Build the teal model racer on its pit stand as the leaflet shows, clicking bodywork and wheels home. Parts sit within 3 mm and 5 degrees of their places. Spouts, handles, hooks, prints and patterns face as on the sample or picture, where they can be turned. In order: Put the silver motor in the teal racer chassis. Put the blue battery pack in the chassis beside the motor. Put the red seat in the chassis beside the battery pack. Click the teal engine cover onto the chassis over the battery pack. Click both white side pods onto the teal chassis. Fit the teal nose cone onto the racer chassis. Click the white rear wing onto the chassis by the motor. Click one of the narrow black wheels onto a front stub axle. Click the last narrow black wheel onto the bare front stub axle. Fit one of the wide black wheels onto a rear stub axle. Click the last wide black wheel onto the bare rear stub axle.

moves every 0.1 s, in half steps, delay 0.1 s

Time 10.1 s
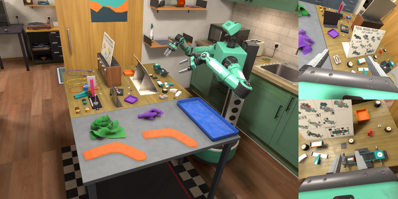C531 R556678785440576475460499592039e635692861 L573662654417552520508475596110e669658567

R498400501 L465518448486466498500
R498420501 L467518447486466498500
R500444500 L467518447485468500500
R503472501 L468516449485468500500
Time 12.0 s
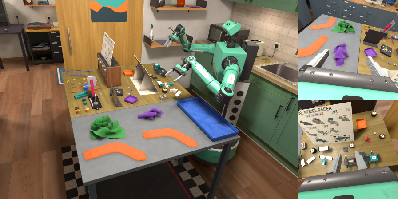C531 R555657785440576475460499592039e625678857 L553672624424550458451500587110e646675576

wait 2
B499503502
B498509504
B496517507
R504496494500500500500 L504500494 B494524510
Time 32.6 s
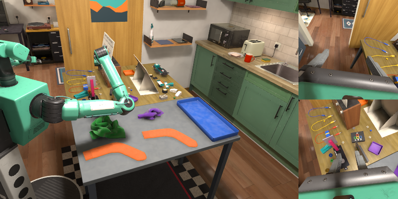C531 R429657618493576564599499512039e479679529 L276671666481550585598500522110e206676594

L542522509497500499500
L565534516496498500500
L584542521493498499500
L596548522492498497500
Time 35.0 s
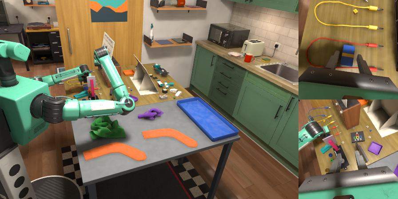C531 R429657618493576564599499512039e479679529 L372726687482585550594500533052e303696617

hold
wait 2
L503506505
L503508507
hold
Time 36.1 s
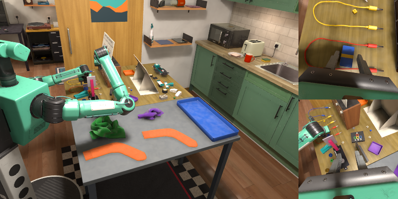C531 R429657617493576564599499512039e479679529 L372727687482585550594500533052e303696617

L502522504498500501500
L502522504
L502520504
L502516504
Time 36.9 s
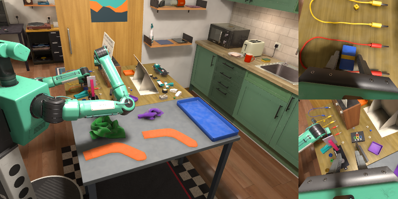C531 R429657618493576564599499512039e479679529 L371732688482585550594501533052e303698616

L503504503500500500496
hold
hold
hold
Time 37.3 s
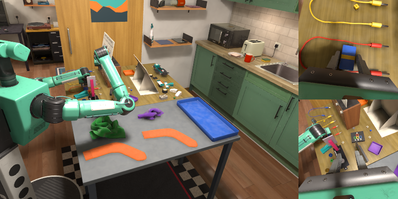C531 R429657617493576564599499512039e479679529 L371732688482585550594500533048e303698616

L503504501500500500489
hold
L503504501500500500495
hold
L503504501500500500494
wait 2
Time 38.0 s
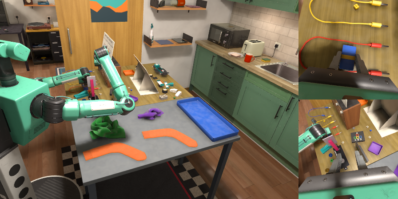C531 R429657617493576564599499512039e479679529 L372732688482585550594500533040e303698616

L502484504
L502466504
L499452507
L497456508
L499472507
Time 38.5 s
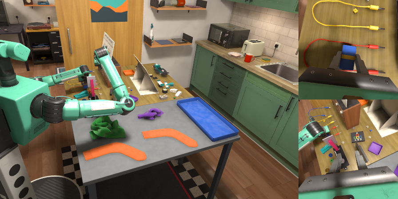C531 R429657618493576564599500512039e479679529 L371725689482585550594500533040e303694617

L503492503
hold
hold
B499500501
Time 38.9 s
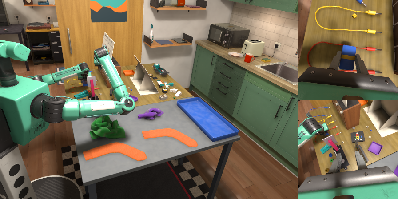C531 R429657618493576564599499512039e479679529 L371723690482585550594500533040e303693618

B495500509
B488499524
B479498540
B471497553
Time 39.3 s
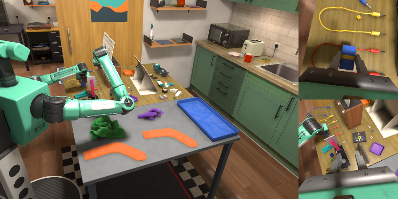C531 R425657619490576564599500515039e477679532 L364723689481585549593501536040e298693614

B465496562
B463495568
B463495569
L506504504500500500500 B465496565
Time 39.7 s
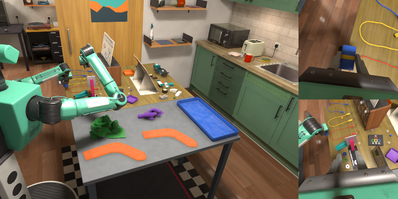C531 R396656619479576562595499532039e464679543 L324722677473585545585500552040e272693593

B470497555
B477498543
B486499527
B495499511
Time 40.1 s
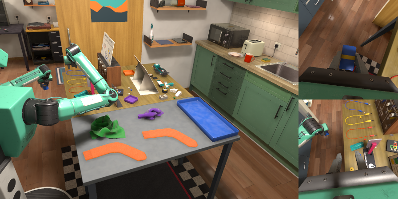C531 R370656616469576557588499548039e449679552 L289722661466585540576499566040e252694569

hold
hold
L500498500
hold
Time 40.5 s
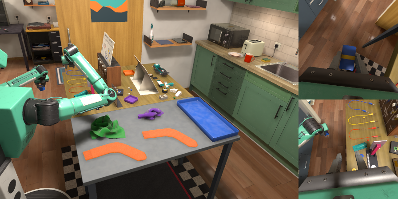C531 R367657616468576556587500550039e447679553 L285723660465585539574500567040e250694566

hold
hold
hold
hold
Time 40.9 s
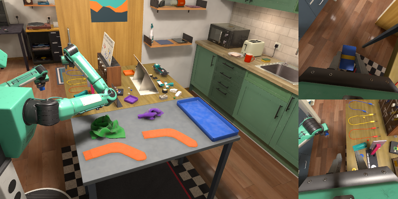C531 R367657616468576557587499550039e448679553 L285723659465585539574500567040e250694567

hold
R502516508498496496500
R501530517498490492500
R501540522497484484500
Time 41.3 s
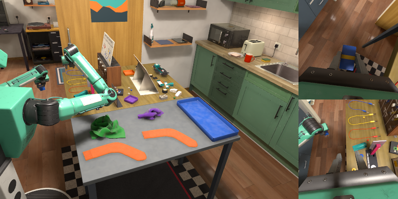C531 R367658616469577555586498551039e447679553 L285722659465585539574500567040e250694567

R501542522496478478500
R500542520495474476500
R500540520495474476500
R501540522495474476500
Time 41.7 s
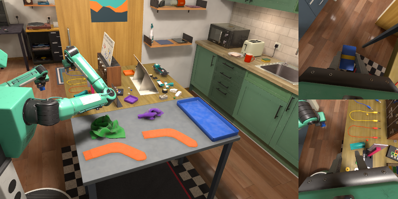C531 R367666620472582549577488563039e446679555 L285723659465585539574500567040e250694567

R501540522495472476500
R501542522495472476500
R501542522495474476521
R501540522495474474500
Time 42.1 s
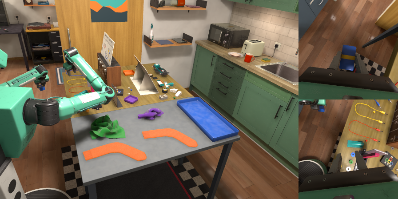C531 R366675625480589540556477579043e442677557 L285723659465585539574500567040e250694567

R501540522495474474500
R501540522495474476500
R503540521495474476500
R503538521495474476500
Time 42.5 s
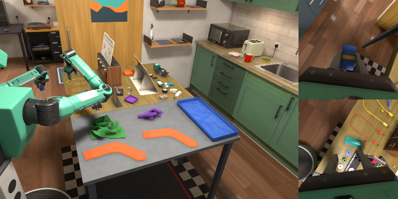C531 R366683629490594534535471589060e438675560 L285723659465585539574500567040e250694567

R502538523495474476500
R502540523495474476500
R502540523495474476500
R502538523495474476500
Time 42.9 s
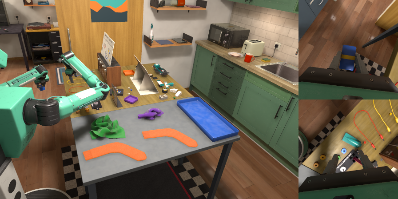C531 R366690633500595530514470594060e435673563 L285723659465585539574500567040e250694567

R502538523495472476500
R502540523495472474500
R502538523495474474500
R502538523497474475500
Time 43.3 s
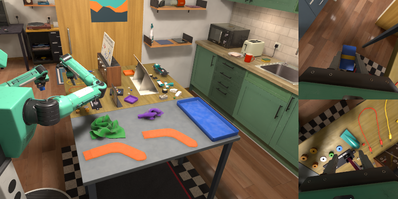C531 R366698638512595527489474596060e430672566 L285723659465585539574500567040e250694567

R504538522495474476500
R504538522495474476500
R504538522495474476500
R504540522495474476500
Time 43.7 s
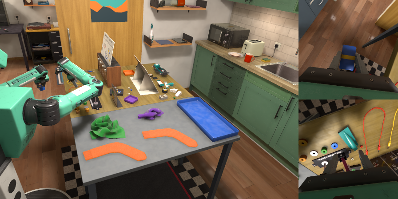C531 R367705643525593528466481592060e424670568 L285723659465585539574500567040e250694567

R506538522495474476500
R507538519495474476500
R508540518496474478500
R509540516496480482500
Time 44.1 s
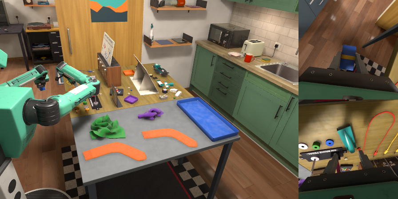C531 R367713647536588531446493584060e420670570 L285723659465585539574500567040e250694567

R508534512499488487500
R505522506500494496500
hold
R503504503500500500500
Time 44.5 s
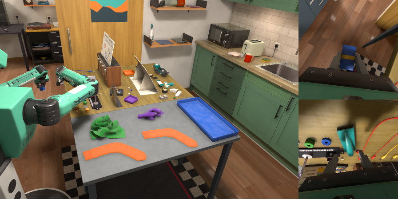C531 R369720649541585534437500578060e418672570 L285723659465585539574500567040e250694567

R501502502
R501506502
R503518505e489512501
R507532510
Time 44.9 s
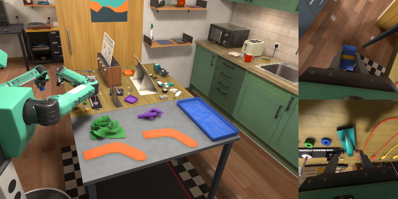C531 R369720649541585534437500578060e417673570 L285723659465585539574500567040e250693567

R508546512
R508554514
R509554511
R510548508
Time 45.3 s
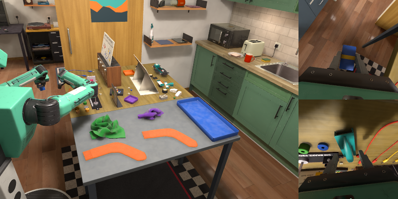C531 R370730652541585533437500578060e416677570 L285723659465585539574500567040e250693567

R508536507
R505526506500500500496
R503514503
R503508503
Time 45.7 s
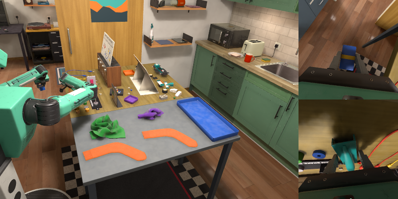C531 R371736653541585533437500578056e415679570 L285723659465585539574500567040e250693567

hold
hold
R501502502500498500460
R501502502500498500460
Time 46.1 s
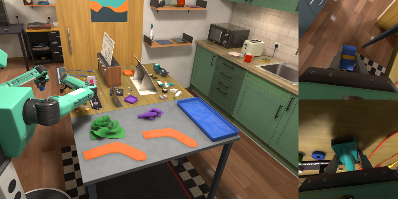C531 R371736653541585533437500578056e415680569 L285723659465585539574500567040e250693566

R503502501500500500490
R503504501500502500490
R503504501500500500490
hold
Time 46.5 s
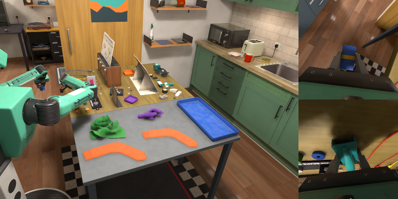C531 R371736653541585534437500578049e415680569 L285723659465585539574500567040e250693566

hold
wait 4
R502506504
R503508505
hold
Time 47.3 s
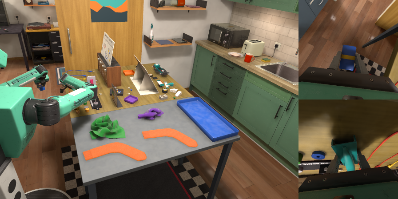C531 R371736653541585534437500577049e415680569 L285722659465585539574500567040e250693567

hold
R502488504 L504504485500506500500
R502468504 L506506466499514503500
R501438502 L506508455499524503500
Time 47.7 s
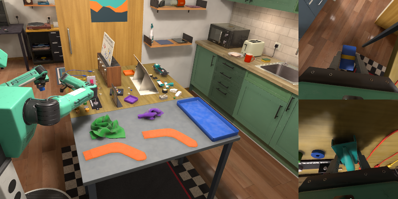C531 R371734654541585534436500577049e415679570 L286723657466585540576500565040e249694566

R502418499 L509506452497530503500
R503404501 L510510449497534503500
R503404503e498456505 L510510449497536503500
R503402503 L508510450497538503500
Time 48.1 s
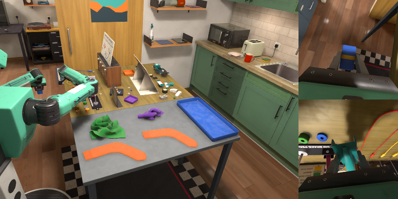C531 R371713653541585534436500577049e417669571 L287724644475585547591503542040e235701560

R503402503 L508508450497538503500
R503400501 L510510449497538503500
R503400501 L512510448497538503500
R503404503 L510510449497536503500
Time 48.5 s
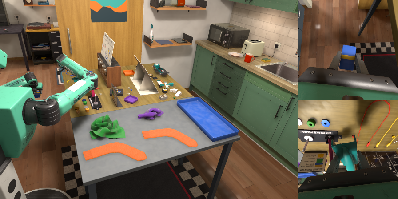C531 R371693653541585534436500577049e417660571 L288726634486585551598505518040e227703555

R502414504 L510508449497536503500
R502434504 L510508449497536503500
R502454504 L512508448497538503500
R503478501 L511508447497538503500
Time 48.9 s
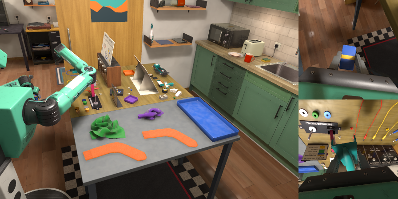C531 R371675653541585534437500577049e415649571 L290727621500585552599508487040e215705548

L509510447497536503500
R503504503 L509510447497536503500
L511508447497536503500
L511508447497538503500
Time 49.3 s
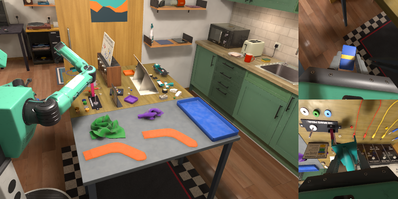C531 R372674653541584534437500577049e415648571 L292729611510586550593510464040e209704544

L509508447497538503500e457498465
L508508446496536502500
L510508445496534502500
L509508452497526503500
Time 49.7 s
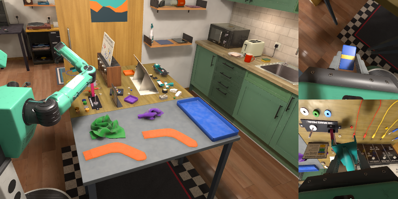C531 R371674653541584534437500577049e415649571 L293730597522587543577511437040e200703537

L508506459499518503500
L504504476
hold
hold
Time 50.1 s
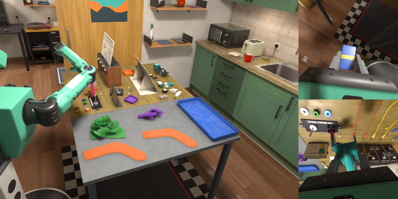C531 R372674653541584534437500577049e415649571 L294731591525588541572512431040e198703536

hold
hold
hold
L503500501
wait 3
R501494502e488494503 L503492501e488490488
R501480502e488480503 L503478501e488476488
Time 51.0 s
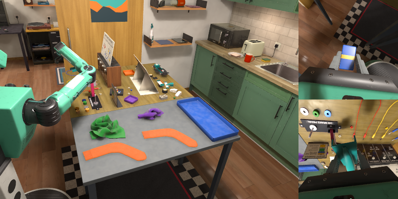C531 R372674653541584534437500577049e415649571 L294731591525588541572512432040e198703536

R503466501e488462503 L503464501e488460488
R504456500e490450502 L503454501e487450491
R503450503e487446501 L503448501e488448492
R503454503e486448502 L501450502e487452491
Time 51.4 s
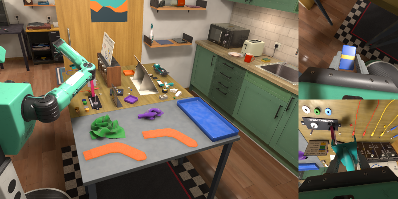C531 R371665653541584534437500577049e415639572 L294722591525588541572512432040e199694536

R502460504e488454503 L502458504e486456489
R502466504e488456503 L503462503e486456489
R503466501e488456503 L503462503e486456489
R503464501e490458502 L503462501e485458487
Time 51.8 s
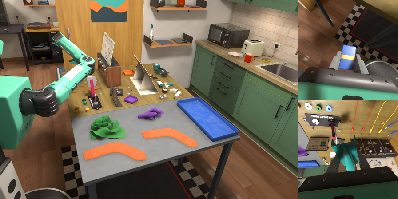C531 R371657653541584534437500577049e415633572 L294714591525588541572512432040e199687536

R503464501e488458503 L503462501e485458487
R503468503e488458503 L501464502e485458487
R503476503e490464502 L502472504e486462484
R503490503e490476502 Le485474483
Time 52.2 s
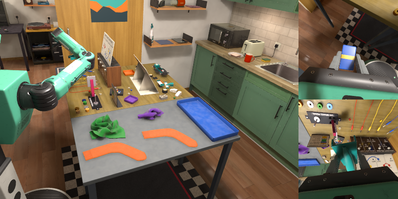C531 R371648653541584534437500577049e415624572 L294705591525588541572512432040e199679536

L503498501
R502504504
hold
hold
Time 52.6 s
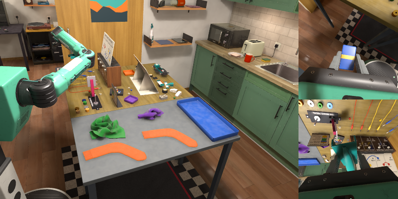C531 R372647653541584534437500577049e415622572 L294704591525588541572512432040e199676536

hold
B499499497
B497497490
B495494481
